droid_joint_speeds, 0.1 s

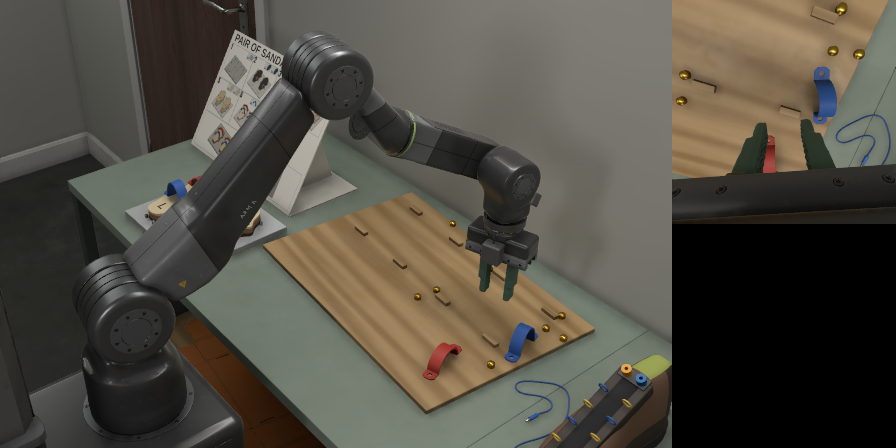R joints 9 56 62 0 62 -26, 667 -157 117, 0 0 -100, 30 -96 0, 34. Torso joints 496. Base. Camera -298 -968 1071, 50 66 -55, 79 -61 -1

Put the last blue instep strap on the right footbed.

[0.23, 0.30, -0.41, 0.03, 0.12, -0.20, 0.69, 0.000, 0.000, 0.000, 0.00]
